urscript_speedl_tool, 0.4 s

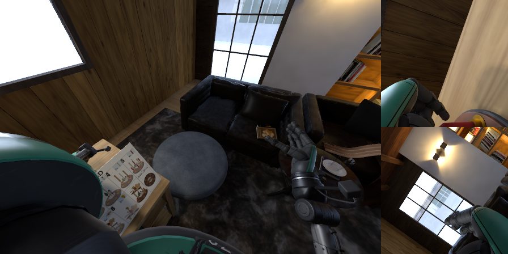R 304 302 297, -46 -16 87, 89 -10 45, 96, tips 15 -12 123, 21 106 124, 4 106 125, -13 107 122, -28 104 102. L -649 684 389, -38 85 -36, 73 4 -68, 13, tips 15 -27 124, 15 -66 126, 6 -43 71, -10 -41 64, -22 -40 57. Base. Head 22 43. Camera 767, 0 68 73, 100 0 0

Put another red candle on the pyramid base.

speedl(in_tool([0.000, 0.000, 0.000, 0.00, 0.00, 0.00]), a=5) # right
rq_move(0) # right
set_thumb([0.000, 0.000, 0.000]) # right
set_index([0.000, 0.000, 0.000]) # right
set_middle([0.000, 0.000, 0.000]) # right
set_ring([0.000, 0.000, 0.000]) # right
set_little([0.000, 0.000, 0.000]) # right
speedl(in_tool([-0.021, 0.009, -0.147, 0.00, 0.14, -0.16]), a=5) # left
rq_move(222) # left
set_thumb([0.000, 0.000, 0.000]) # left
set_index([0.000, 0.000, 0.000]) # left
set_middle([0.001, 0.001, 0.006]) # left
set_ring([0.000, 0.003, 0.005]) # left
set_little([0.000, 0.000, 0.004]) # left
set_base([0.000, 0.000, 0.000])
set_head([0.00, 0.00])
